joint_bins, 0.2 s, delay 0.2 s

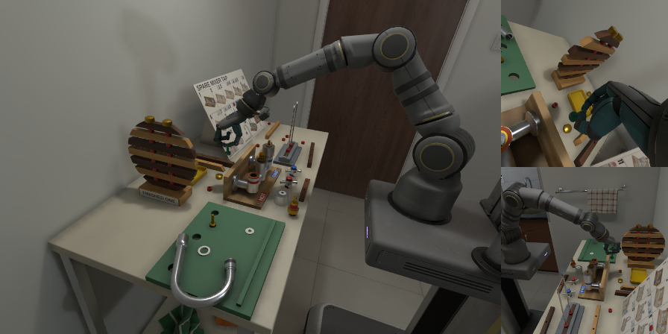R joints 27 35 28 87 6 30 -36, 602 7 139, -1 0 -100, 91 40 -1, 0, tips 15 31 90, 16 47 91, 5 37 57. Torso joints 574. Base. Camera 303 693 493, 27 -83 -49, -94 -34 6

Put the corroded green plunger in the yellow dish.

113 160 110 87 123 132 154 0 128 128 128 128 128 128 128 128 128 128 128 128 128
